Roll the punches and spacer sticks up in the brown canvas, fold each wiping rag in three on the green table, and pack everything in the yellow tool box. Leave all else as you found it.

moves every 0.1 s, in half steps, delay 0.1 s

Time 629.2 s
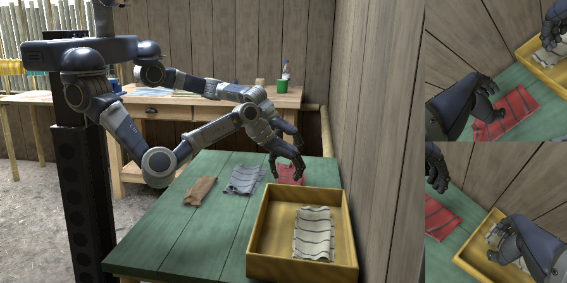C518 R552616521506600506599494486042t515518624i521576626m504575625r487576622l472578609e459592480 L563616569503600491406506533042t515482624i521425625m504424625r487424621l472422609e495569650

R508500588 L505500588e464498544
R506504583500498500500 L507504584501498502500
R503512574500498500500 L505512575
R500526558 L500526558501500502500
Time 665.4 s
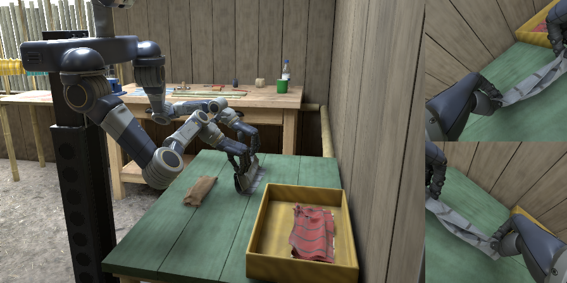C518 R521627560520598503596481482000t514539625i519551626m504552625r487547621l472549609e460597489 L534627605515598486409519536000t515462624i522449626m505448625r488453622l472451609e439598665

R511462491499500493500e512484495 L509462492498500494500
R511462491499500493500e512486495 L509462492498500494500
R511460488499500493500 L509460489499498493500
R513458481499500493500 L510458481498498491500
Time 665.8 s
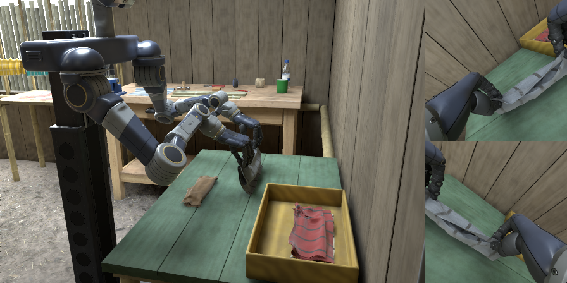C518 R524618558526597502595475482000t514539625i519551626m504552625r487547621l472549609e463592488 L537618603520597485410524535000t515462624i522449626m505448625r488453622l472451609e443597666

R513456475499500493500 L513456475496498493500e531494499
R515454468499500493500 L515454468496500493500
R518454463499500493500 L517452464499500493500
R517454461499500493500 L515452463499498493500
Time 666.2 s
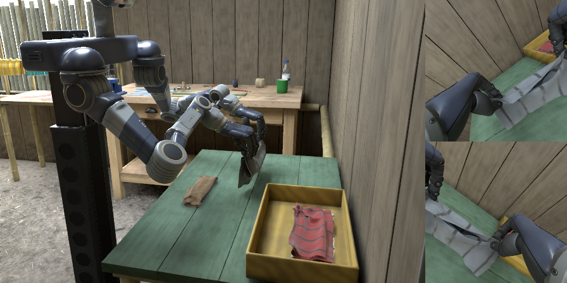C518 R528608551531595502594470482000t514539625i519551626m504552625r487547621l472549609e463590483 L541608597525595483411530534000t515462624i522449626m505448625r488453622l472451609e451595665

R517454461499500493500e502480472 L515452463496498493500
R517452461499500493500e502478472 L515452463496498493500
R515454463499500493500e499482474 L517454464496500493500
R512460468499500493500e497486479 L514460467498500494500
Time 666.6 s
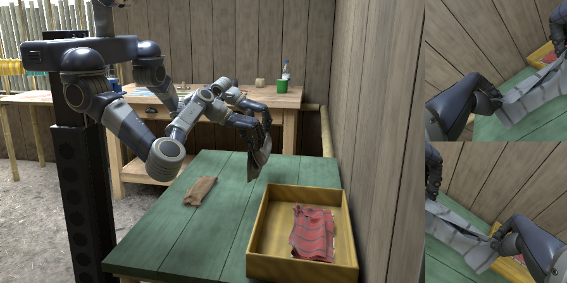C518 R532599544535594501592466482000t514539625i519551626m504552625r487547621l472549609e463586479 L545599590530594481412534532000t515462624i522449626m505448625r488453622l472451609e459594663

R510466472499500493500 L510468475499500496500
R507480483 L505480485499500496500
R501490492 L500490494
hold
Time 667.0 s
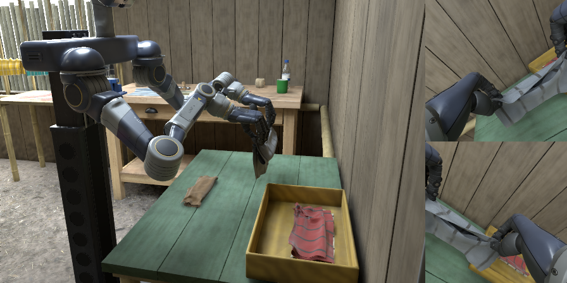C518 R534594539538592501591463482000t514539625i519551626m504552625r487547621l472549609e463584475 L547594586532593480413537532000t515462624i522449626m505448625r488453622l472451609e467592662

hold
hold
R499500498
hold
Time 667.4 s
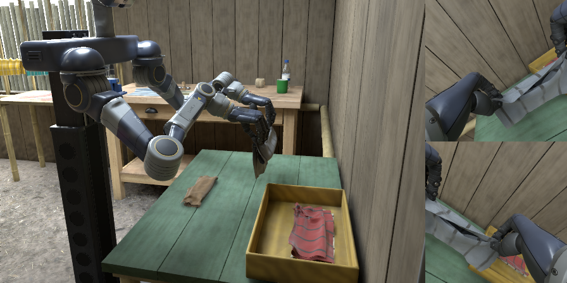C518 R534594539538592500591463482000t514539625i519551626m504552625r487547621l472549609e463584475 L547594586532592480413538532000t515462624i522449626m505448625r488453622l472451609e467592662

hold
hold
hold
L497498497
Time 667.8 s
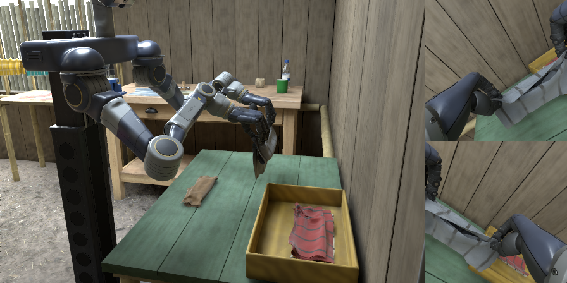C518 R535594539538592500591463482000t514539625i519551626m504552625r487547621l472549609e463584475 L547594586532592480413538532000t515462624i522449626m505448625r488453622l472451609e467592662

hold
hold
hold
R497498497 L499498498
R501496492 L501496492
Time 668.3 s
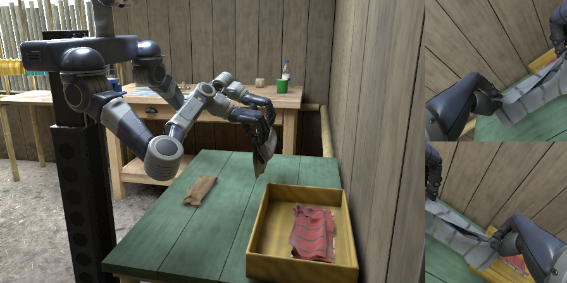C518 R535594539538592500591463482000t514539625i519551626m504552625r487547621l472549609e463584475 L547594585532592480413537532000t515462624i522449626m505448625r488453622l472451609e467592661

R506494476 L507494475
R514492458500502497500 L514492458500498497500
R521490445 L521488445499498496500
R523488435499500496500e476494460 L523486435499500496500e556486464
